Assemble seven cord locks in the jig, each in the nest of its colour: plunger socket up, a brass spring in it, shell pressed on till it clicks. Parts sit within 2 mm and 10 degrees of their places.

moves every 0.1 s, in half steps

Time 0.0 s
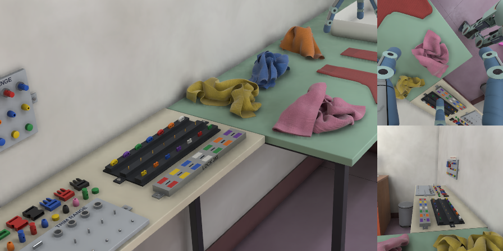C526 R602633655500600500466500406142t500418647i571541647m429541647e618532579

hold
B501502500
B502507500
B504513500
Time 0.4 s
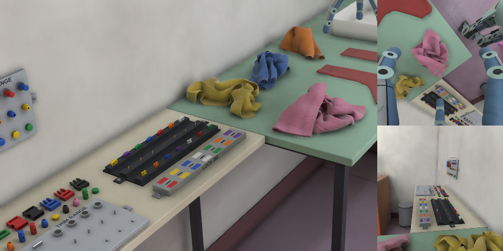C526 R601633654500600500466499406142t500418647i571541647m429541647e617532578

B506519500
B508525500
B510529500
B511532500
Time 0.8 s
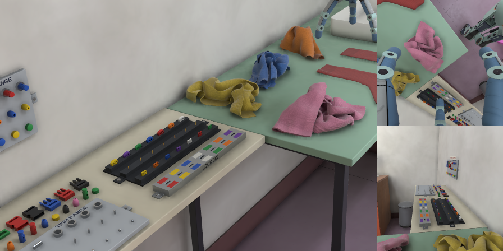C526 R594633644500600500466500406142t500418647i571541647m429541647e611532569

B511534500
B511534500
B510533501
B510531501
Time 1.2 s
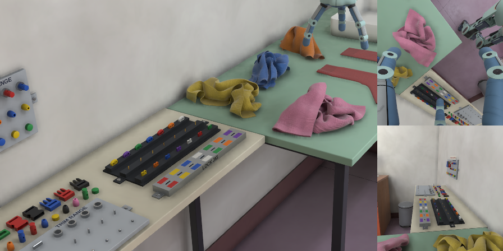C526 R584633631500600500466500406142t500418647i571541647m429541647e601532557

B509528500
B507523500
B506518500
B504511500
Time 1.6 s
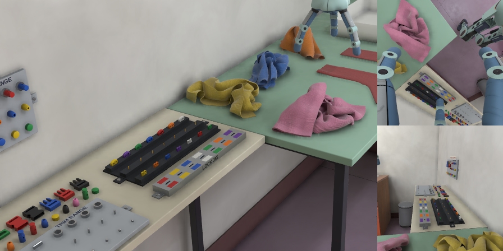C526 R578633623500600500466500406142t500418647i571541647m429541647e594532548

B502505500
B505503500
B515506500
B528512500
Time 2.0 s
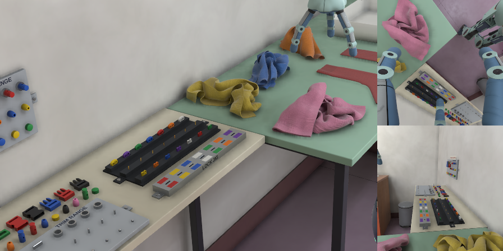C526 R574633623499600500466499406142t500418647i571541647m429541647e591532547

B540517500
B549521499
B554523499
B555524500
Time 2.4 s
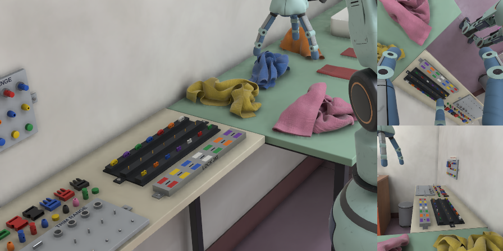C526 R550633621500600500466500406142t500418647i571541647m429541647e569532545

B553523500
B548521500
B540517499
B528512500
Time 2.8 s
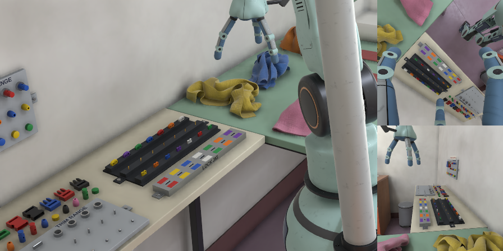C526 R527633620500600500466500406142t500418647i571541647m429541647e545532544

B516507500
hold
hold
hold
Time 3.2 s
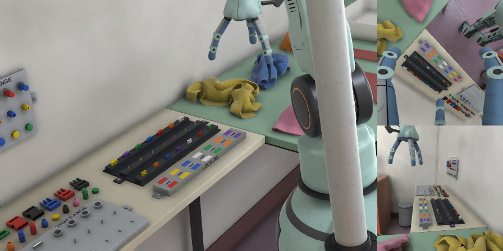C526 R526633620500600500466500406142t500418647i571541647m429541647e541532544

hold
hold
hold
hold
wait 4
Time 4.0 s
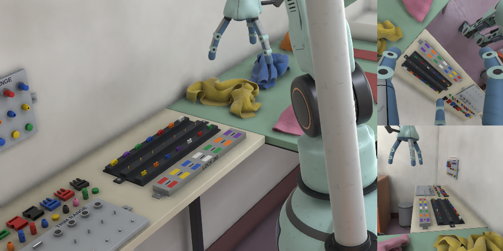C526 R526633620500600500466500406142t500418647i571541647m429541647e541532544

hold
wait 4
R498500501500506500500t500503500i497498500m503498500
R499500503500514500500t500512500i490494500m510494500
R497500505500522500500i490494500m510494500
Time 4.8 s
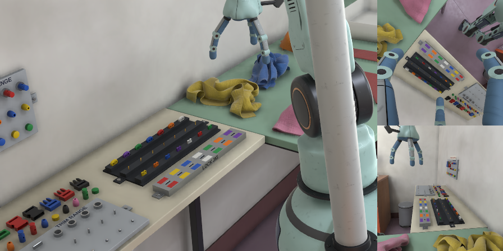C526 R525633620500600500459500409133t500426647i564537647m436537647e541532544

R494500508500528500500t500510499i491495499m509495499
R493502511500532500500t500507499i491495499m509495499
R491504511500532500500t500506500i490495500m510495500
R488508514502532499500t500506500i489494500m511494500
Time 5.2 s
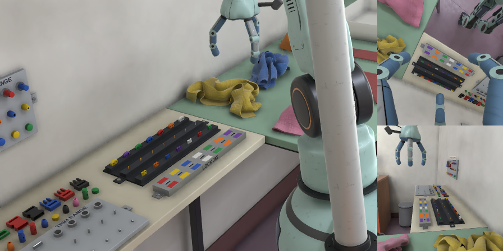C526 R523634622500600500439500421109t500435646i553531647m447531647e540532546

R486512517502532499500t500506500i489494500m511494500
R485516519502532499500t500507500i490494500m510494500
R483520520502532499500t500508500i490494499m510494499
R483524520502532499500t500508500i490494495m510494495
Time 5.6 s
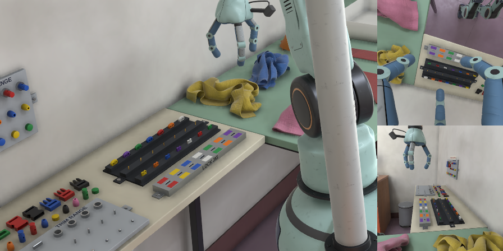C526 R520638626501600501421501439085t500444646i541524646m459524646e538534550

R484526522504532499500t500509500i490494492m510494492
R485530519504532499500t500509500i488493487m512493487
R485532519504532501500t500510498i489494490m511494490
R483534520504532501500t500512493i490494494m510494494
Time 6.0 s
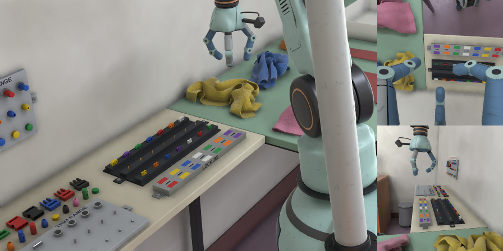C526 R517644631502600503408503460055t500455645i527516633m473516633e536537556

R483536520504532499500t500512490i491495498m509495498
R483538520504532499500t500512489i489494500m511494500
R483540520506532500500t500511492i490494500m510494500
R483540520506532500500t500508496i496497500m504497500
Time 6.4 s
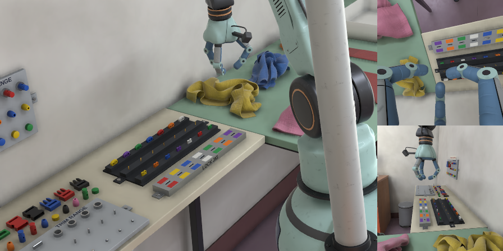C526 R513653635504600506401505484028t500471633i516509633m484509633e532542562

R483540520506532500500t500506498i496497499m504498499
R483542520506532500500t500505500
R483544520506532500500t500505500i498499500m502499500
R484544522506532500500t500507500
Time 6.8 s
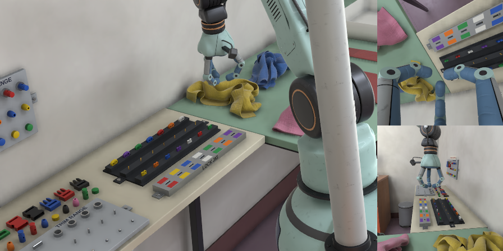C526 R509662640506599509401505509020t500477633i513507633m487508633e529547568

R486542521506532500500t500506500
R485542519505532503500t500506500
R483542520507532502500t500500499i499500499m501499499
R483542520507532502500t500503498i495497497m505497497
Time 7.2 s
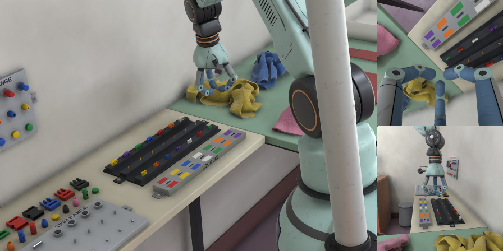C526 R506672645508599511406504533016t500482632i513507632m487507632e525553574

R483540520507532502500t500501500i499500500m501500500
R483538520507532502500t500504499i496498498m504498498
R484538517507532502500t500501501i502501501m497501501
R486534517507532502500
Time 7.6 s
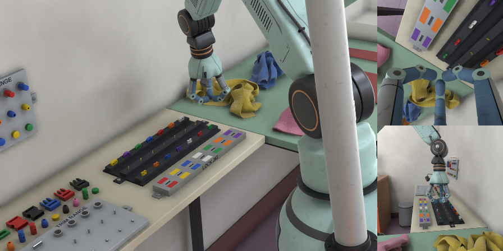C526 R502680649510599514417500555011t500485632i511506631m489506631e521560579

R488532516507532502500
R489530512506532505500i502501501m499501501
R492528509506532505500
R494524508508530504500
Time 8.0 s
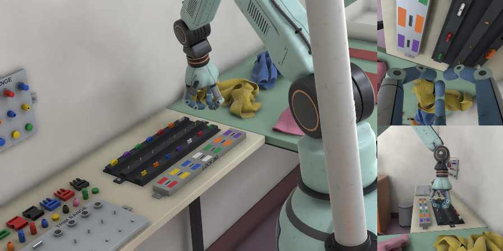C526 R500686651511598515433496574014t500485632i513507632m487507633e518565582

R495522506506530505500
R497516503506532505500
R499514503506530505500
R500510500503522503500
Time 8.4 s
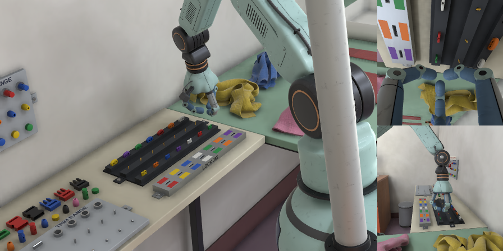C526 R500690652512598517451491587014t500485632i513507632m487507633e517568584

R500506500503516501500
R500502500503508501500
hold
hold
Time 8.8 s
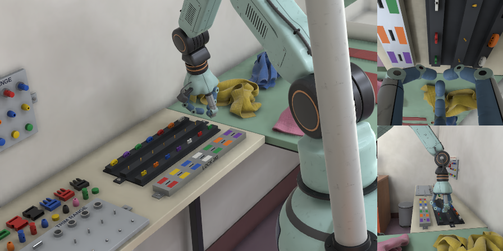C526 R500691652512598517456489589014t500485632i513507632m487507633e517569584

R502506499
R502514499
R504522501
R507524502
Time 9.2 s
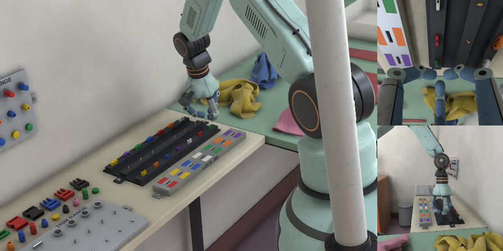C526 R501694652512598517456490589014t500485632i513507632m487507633e517570585

R509520501
R511516501
R510514499
R506514500
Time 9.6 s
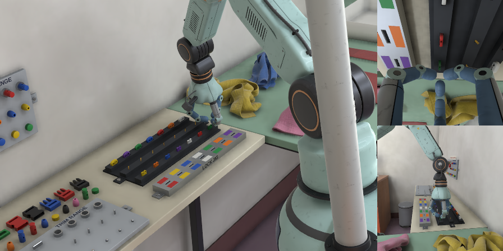C526 R503698652512598517456489589014t500485632i513507632m487507633e517572587

R503516501
R502518499
R502516499
R500512500
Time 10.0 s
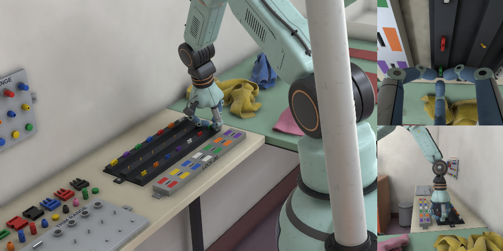C526 R503701652512598517456489589014t500485632i513507632m487507633e517574588

hold
R500504500
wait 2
Rt500505500i496498500m504497500
hold
